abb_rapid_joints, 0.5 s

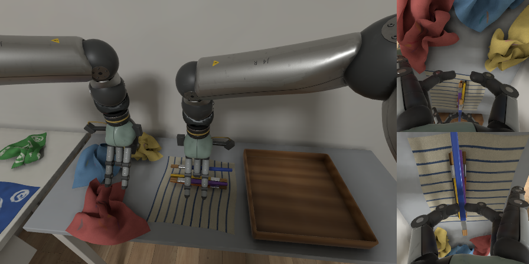R joints 115 0 -114 87 -68 28 -3, 511 41 76, -4 -1 -100, -100 1 4, 7, tips 0 -15 128, 23 92 138, 0 10 130, -23 92 138. L joints 123 42 -120 108 -76 20 -28, 512 247 107, 0 1 -100, 100 -2 0, 24, tips 0 22 129, 23 -101 131, 0 -20 130, -23 -102 129. Torso joints 616. Base. Camera 139 10 552, 75 7 -65, 9 -100 0
T_ROB_R: MoveAbsJ [114.8,0.2,-114.4,86.9,-67.9,28.0,-3.4], vmax, fine, tool0;
T_ROB_R: g_MoveTo 7.0;
T_ROB_R: Set_thumb [0.0,-14.7,128.3];
T_ROB_R: Set_index [23.0,92.1,137.9];
T_ROB_R: Set_middle [0.0,10.0,130.4];
T_ROB_R: Set_ring [-23.0,92.0,138.0];
T_ROB_L: MoveAbsJ [123.1,41.7,-120.4,108.3,-75.9,20.2,-28.4], vmax, fine, tool0;
T_ROB_L: g_MoveTo 24.3;
T_ROB_L: Set_thumb [0.0,22.0,128.9];
T_ROB_L: Set_index [23.0,-101.0,130.6];
T_ROB_L: Set_middle [0.0,-20.0,130.1];
T_ROB_L: Set_ring [-23.0,-102.4,129.4];
Set_torso [616.5];
Set_base [0.0,0.0,0.0];

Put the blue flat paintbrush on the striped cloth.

T_ROB_R: MoveAbsJ [111.0,-1.9,-115.7,85.2,-65.8,25.1,-2.5], vmax, fine, tool0;
T_ROB_R: g_MoveTo 0.0;
T_ROB_R: Set_thumb [0.0,-12.1,127.3];
T_ROB_R: Set_index [23.0,92.8,137.5];
T_ROB_R: Set_middle [0.0,5.4,128.3];
T_ROB_R: Set_ring [-23.0,91.8,138.2];
T_ROB_L: MoveAbsJ [123.1,41.7,-120.4,108.4,-76.0,20.2,-28.4], vmax, fine, tool0;
T_ROB_L: g_MoveTo 24.4;
T_ROB_L: Set_thumb [0.0,21.9,128.9];
T_ROB_L: Set_index [23.0,-103.3,128.4];
T_ROB_L: Set_middle [0.0,-20.1,130.0];
T_ROB_L: Set_ring [-23.0,-102.0,129.0];
Set_base [-0.1,0.1,0.0];
